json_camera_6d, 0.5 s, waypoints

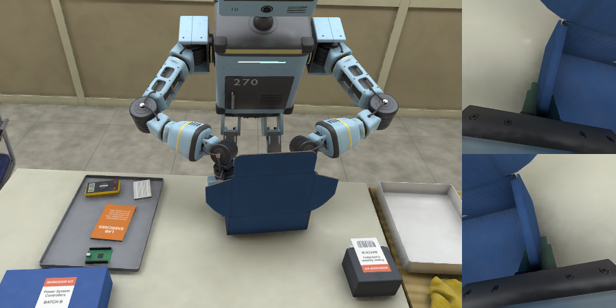R -16 190 1227, 2 95 32, -100 5 -8, 9. L 233 178 1249, 2 94 33, -99 5 -9, 9. Base. Camera 934, 1 -79 -62
{"right": {"position": [-0.016, 0.190, 1.227], "rotation": [0.092, 0.312, -0.946, -0.996, 0.050, -0.080], "gripper": 0.009}, "left": {"position": [0.233, 0.178, 1.249], "rotation": [0.102, 0.329, -0.939, -0.995, 0.052, -0.090], "gripper": 0.009}, "base": [0.000, 0.000, 0.000]}

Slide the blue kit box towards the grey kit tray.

{"right": {"position": [-0.008, 0.182, 1.228], "rotation": [0.021, 0.308, -0.951, -1.000, 0.004, -0.021], "gripper": 0.005}, "left": {"position": [0.244, 0.180, 1.236], "rotation": [0.031, 0.317, -0.948, -1.000, 0.005, -0.031], "gripper": 0.000}, "base": [0.000, 0.000, 0.000]}
